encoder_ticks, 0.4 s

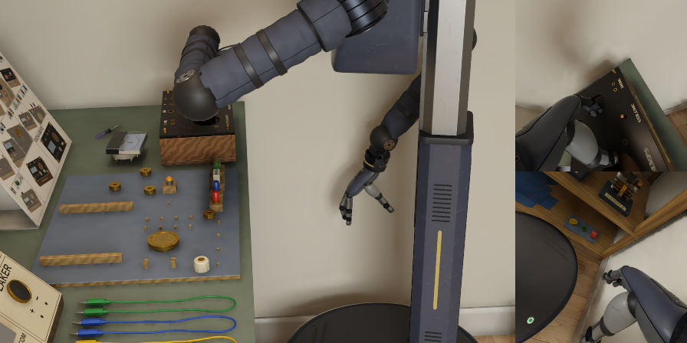R joints -44 21 -14 86 -5 -22 25, 70 -264 533, -33 -3 -94, 94 7 -33, 96, tips 15 -12 123, 21 106 124, 4 106 125, -13 107 122, -28 104 102. L joints 60 23 -82 105 47 -59 20, 462 -61 902, 7 3 -100, -46 89 0, 72, tips 15 -3 125, 24 -89 126, 6 -91 125, -10 -43 56, -22 -42 51. Torso joints 743. Base. Camera -96 1771 1658, 20 -88 -44, -98 -21 -4
1550,2286,1884,3025,1995,1797,2332,96,15,-12,123,21,106,124,4,106,125,-13,107,122,-28,104,102,2736,2306,1111,3245,2577,1378,2280,72,15,-3,125,24,-89,126,6,-91,125,-10,-43,56,-22,-42,51,743,0,0,2048

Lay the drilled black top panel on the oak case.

1549,2287,1884,3025,1996,1796,2332,96,15,-12,123,21,106,124,4,106,125,-13,107,122,-28,104,102,2741,2303,1111,3246,2583,1370,2279,78,15,1,125,24,-93,126,6,-95,125,-10,-43,56,-21,-42,52,743,0,0,2048
